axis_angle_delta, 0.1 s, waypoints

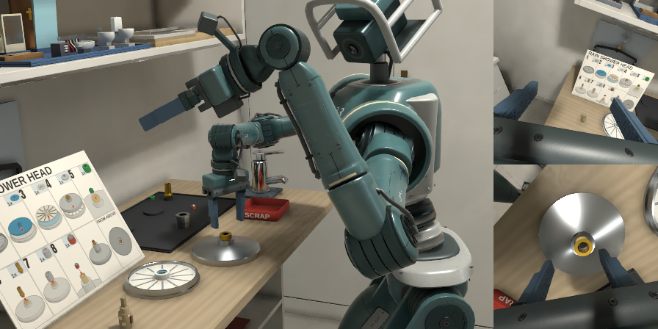R 381 -104 83, 1 0 -100, 73 69 1, 68. L 402 436 445, 88 -17 -44, -17 -98 3, 110. Base. Camera 201 1369 606, 8 -96 -25, -100 -7 -4

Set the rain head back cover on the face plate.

right position: 0.5 1.7 -2.9; rotation: 0.55 -0.83 -0.08 0.1; gripper: 5.3
left position: 0.0 0.0 0.0
base: 0.0 0.0 0.0
